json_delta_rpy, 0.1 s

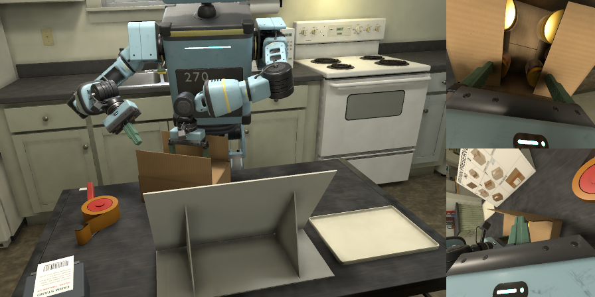R 463 -223 975, 55 55 -63, 9 -79 -61, 0. L 387 -72 858, 1 0 -100, -33 -94 0, 110. Base. Camera 1468 49 1362, -92 0 -39, 1 100 -3

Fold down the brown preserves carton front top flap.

{"right": {"position": {"x": 5.6, "y": -0.4, "z": 1.2}, "rotation": {"roll": -0.3, "pitch": -1.0, "yaw": 0.0}}}
